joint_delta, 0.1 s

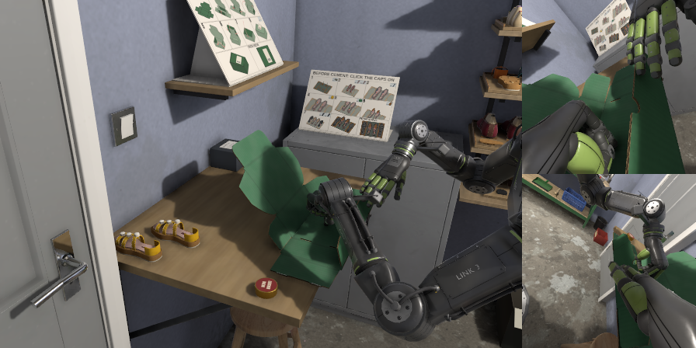R joints 22 40 -13 122 79 -89 -30, 382 -156 958, 2 9 -100, 28 96 9, 29, tips 56 104 74, 27 143 97, 4 153 102, -19 145 97, -40 123 85. L joints 44 22 -43 96 60 -63 -15, 521 5 935, 12 -22 -97, -46 85 -25, 0, tips 21 -44 80, 17 -47 124, 6 -43 75, -10 -40 66, -22 -38 60. Torso joints 446. Base. Camera 239 960 1515, 41 -81 -41, -89 -46 1

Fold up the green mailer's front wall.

R389534592504572522390499t500500500i499500500m500500500r498499501 L490498490485492504491500t501500500i498494502m500500500r500501501l501499501 B500500500
